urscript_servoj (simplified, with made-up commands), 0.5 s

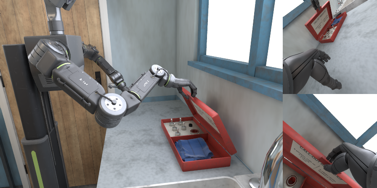R joints 46 27 -52 100 2 -68 56, 642 -104 243, 45 0 -89, 89 0 45, 13, tips 13 27 105, 17 52 106, 3 52 105, -10 53 102, -23 55 91. L joints 43 87 -87 127 30 -21 38, 359 278 97, 4 -3 -100, -82 57 -6, 72, tips 13 3 104, 17 -82 105, 4 -82 105, -10 -82 102, -24 -82 89. Torso joints 810. Base. Camera 348 -926 514, 8 96 -28, 99 -9 -5
right: servoj([0.8060, 0.4777, -0.9011, 1.7448, 0.0394, -1.1810, 0.9689])
right: rq_move(215)
right: set_thumb([0.013, 0.027, 0.105])
right: set_index([0.017, 0.052, 0.106])
right: set_middle([0.003, 0.052, 0.105])
right: set_ring([-0.010, 0.053, 0.102])
right: set_little([-0.023, 0.055, 0.091])
left: servoj([0.7516, 1.5118, -1.5222, 2.2146, 0.5240, -0.3658, 0.6592])
left: rq_move(26)
left: set_thumb([0.013, 0.003, 0.104])
left: set_index([0.017, -0.082, 0.105])
left: set_middle([0.004, -0.082, 0.105])
left: set_ring([-0.010, -0.082, 0.102])
left: set_little([-0.024, -0.082, 0.089])
set_torso([0.810])
set_base([0.000, 0.000, 0.0000])

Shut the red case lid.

right: servoj([0.7702, 0.4897, -0.9038, 1.7779, -0.0172, -1.1659, 0.9998])
right: set_thumb([0.013, 0.027, 0.104])
right: set_index([0.017, 0.052, 0.105])
right: set_middle([0.003, 0.052, 0.106])
right: set_little([-0.023, 0.054, 0.091])
left: set_thumb([0.013, 0.003, 0.105])
left: set_middle([0.004, -0.081, 0.105])
left: set_little([-0.023, -0.083, 0.089])
set_base([0.000, 0.000, -0.0001])
